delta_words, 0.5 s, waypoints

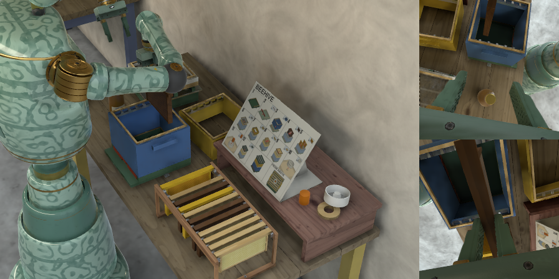R -183 1326 1937, 9 99 -14, 86 0 52, 17. L -335 1279 2150, 30 82 -49, -86 0 -51, 62. Base. Camera 1664, 0 64 77, 100 0 0

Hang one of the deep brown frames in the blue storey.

R down 87 away 1 tipaway 1 tipleft 1 close 16 L right 0 B500500500
